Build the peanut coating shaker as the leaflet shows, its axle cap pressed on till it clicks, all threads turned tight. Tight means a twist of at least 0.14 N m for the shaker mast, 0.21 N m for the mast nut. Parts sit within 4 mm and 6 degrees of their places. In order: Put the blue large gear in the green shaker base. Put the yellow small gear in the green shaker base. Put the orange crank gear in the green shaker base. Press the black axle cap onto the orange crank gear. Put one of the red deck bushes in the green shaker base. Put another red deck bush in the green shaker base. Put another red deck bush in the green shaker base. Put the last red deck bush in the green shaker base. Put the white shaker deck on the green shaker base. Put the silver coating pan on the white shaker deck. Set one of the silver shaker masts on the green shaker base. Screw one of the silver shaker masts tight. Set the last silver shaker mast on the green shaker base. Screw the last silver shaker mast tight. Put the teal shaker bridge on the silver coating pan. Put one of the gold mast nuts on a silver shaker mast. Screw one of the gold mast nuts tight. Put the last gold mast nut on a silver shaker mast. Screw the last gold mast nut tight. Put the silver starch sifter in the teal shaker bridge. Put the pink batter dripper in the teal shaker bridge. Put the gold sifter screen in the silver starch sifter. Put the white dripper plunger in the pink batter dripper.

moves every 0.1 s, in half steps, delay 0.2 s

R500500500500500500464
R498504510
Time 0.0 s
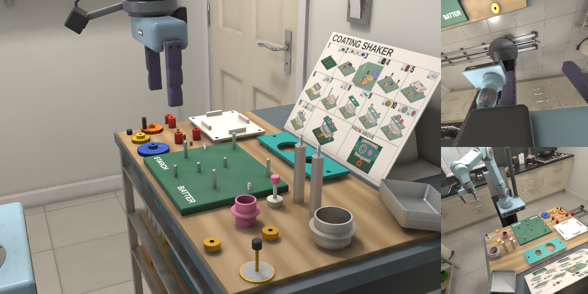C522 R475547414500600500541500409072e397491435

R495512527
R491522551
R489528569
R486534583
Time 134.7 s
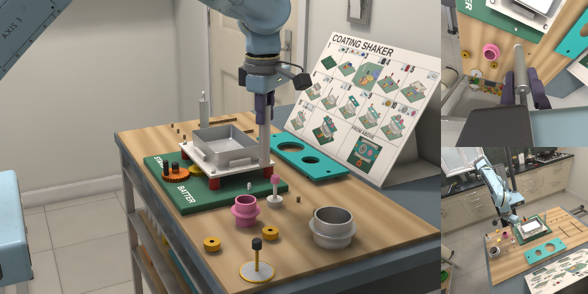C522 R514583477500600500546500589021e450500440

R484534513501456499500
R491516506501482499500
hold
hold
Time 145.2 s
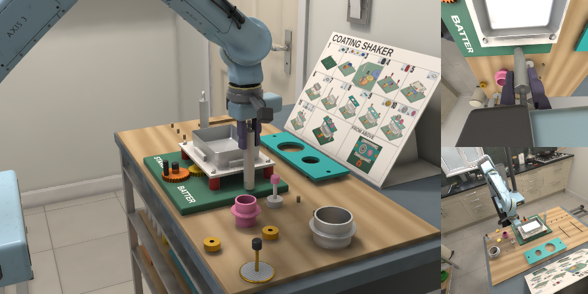C522 R507596482500600501589500546021e450501446

R503496514497616500500
R504496513500616500500
R507496513500616500500
R508496511500616500500
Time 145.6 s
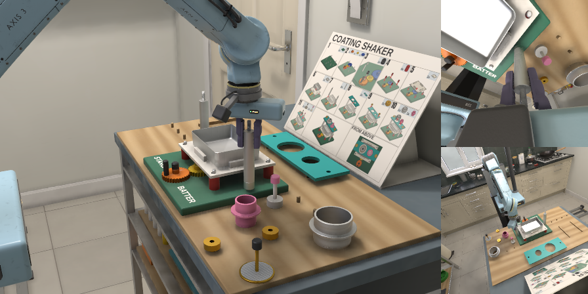C522 R507597484500600501593500463021e448499454

R510496510500614500500
R511496509500616500500
R511494506500616500500
R513494504500614500500
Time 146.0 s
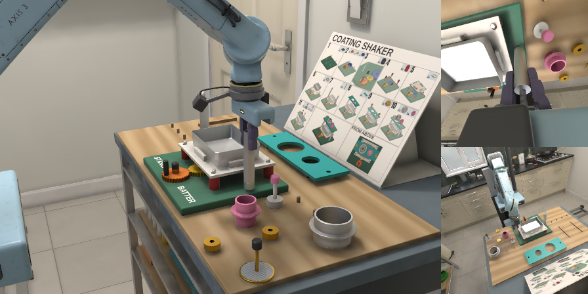C522 R509597486500600501531501405021e446500463

R513494502500614500500
R513494499500616500500
R510494496500616500500
R509494494500616500500
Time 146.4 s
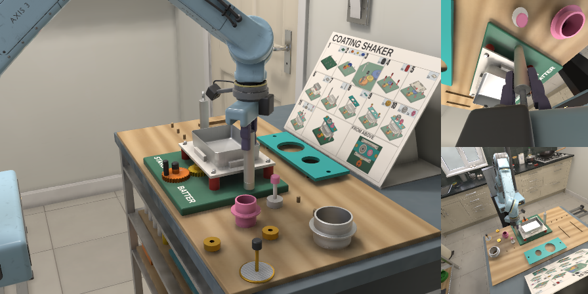C522 R511597486500600501449501414021e444502472

R506492494500616500500
R504492493500614500500
R501492493500614500500
R499492493499616499500
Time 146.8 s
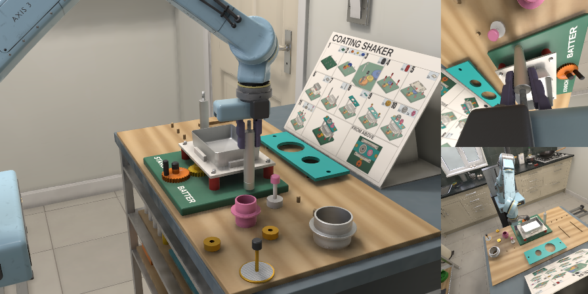C522 R512597484500600501401500484021e443505480

R497492494500616497500
R494490497500618497500
R493490499500614497500
R492490500500614497500
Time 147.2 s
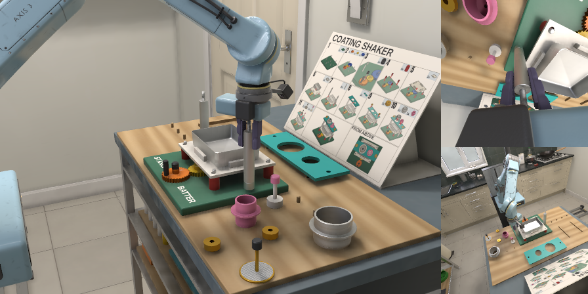C522 R512598481499600501424499565021e441508488

R489490503500616497500
R489490506500612497500
R493488507500578497500
R497488508500530497500
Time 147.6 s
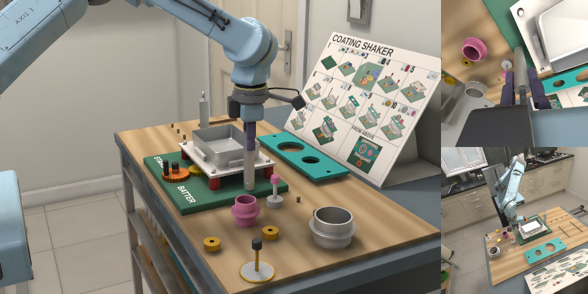C522 R510598480499600501499499600021e438514498

R499490507500506497500
hold
hold
R499488507500498497511
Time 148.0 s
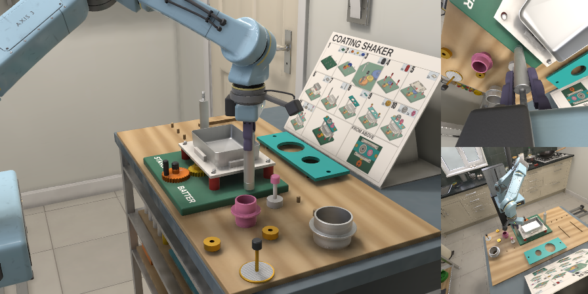C522 R509598480499600501524499597020e437517502

hold
R500490508
hold
R503500506500476500500
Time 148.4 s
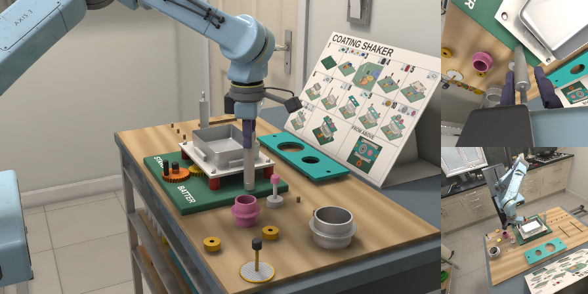C522 R509596480500600501524499597032e436516502

R508502503499432501500
R513502502499396501500
R514502503501384501500
R513502507501382501500
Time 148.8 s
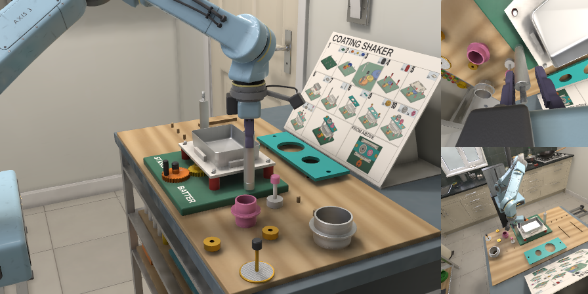C522 R510596480500600500492500600032e437514499

R511502509499384501500
R510500510499384501500
R506500511499384501500
R503500511500384500500
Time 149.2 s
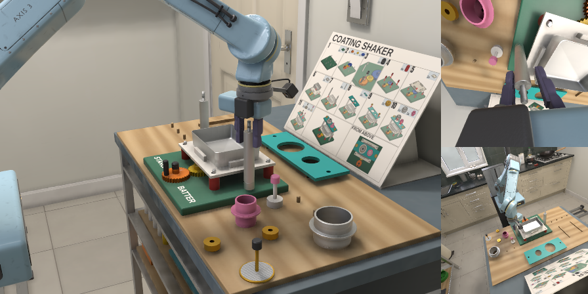C522 R513597482500600500419500558032e440509490

R501500513501384501500
R498500513500384503500
R496502513499384501500
R491502511500386500500
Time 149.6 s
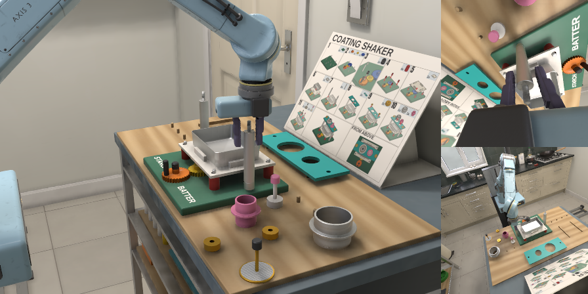C522 R513596485500600501403500474032e443505481

R489500508500386500500
R489500506500384500500
R487500504500388500500
R486502500499384501500
